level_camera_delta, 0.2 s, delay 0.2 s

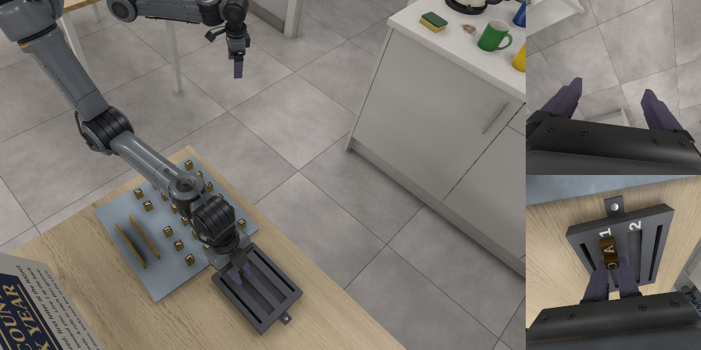R 12 877 349, 29 94 -20, 72 -8 69, 19. L -34 858 1102, 0 100 0, -23 0 97, 94. Base. Camera 932, 6 80 59, 100 -7 0

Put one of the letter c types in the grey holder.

R498507500497500503492 L500500500 B500500500
